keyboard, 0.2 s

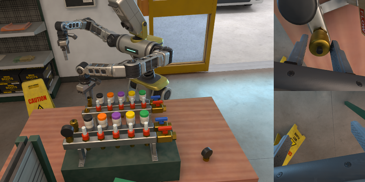R -532 661 1543, 0 100 0, 13 0 -99, 110. L -330 787 1155, -1 100 0, -50 0 -87, 41. Base. Camera 1759, -3 54 84, 100 5 0

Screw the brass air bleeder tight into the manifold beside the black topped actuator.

L> x40
